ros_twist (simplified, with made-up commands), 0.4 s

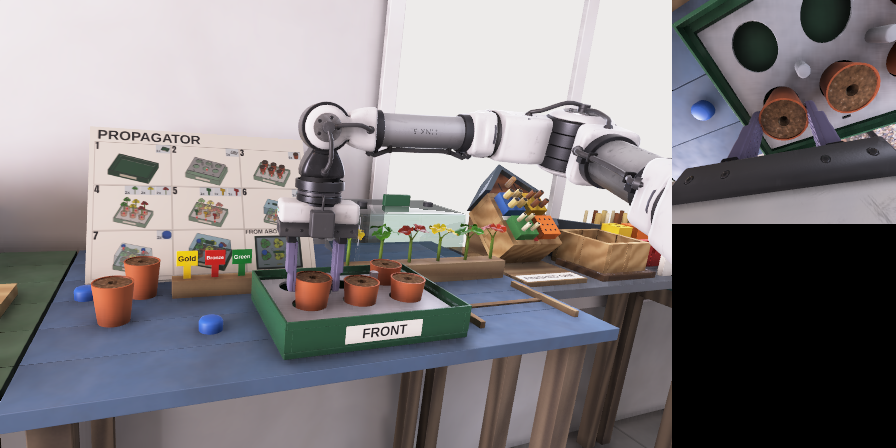R 614 290 75, -1 0 -100, 5 -100 0, 53. Base. Camera -7 375 301, 96 -17 -21, -16 -98 8

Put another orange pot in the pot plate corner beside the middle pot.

twist: {linear: {x: 0.000, y: 0.004, z: -0.022}, angular: {x: 0.00, y: 0.00, z: 0.00}}
gripper: {position: 0.043}
cmd_vel: {linear: {x: 0.000, y: 0.000}, angular: {z: 0.000}}
